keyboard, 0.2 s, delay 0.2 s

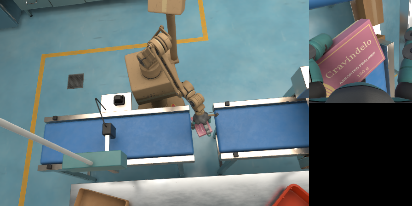R 133 1592 483, 21 84 -50, -65 -27 -71, 118, tips 0 -57 120, 70 40 120, -61 35 122. Camera 1707, -11 92 38, 99 12 0

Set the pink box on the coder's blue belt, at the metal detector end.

> a47 f1 s6 e3 x15
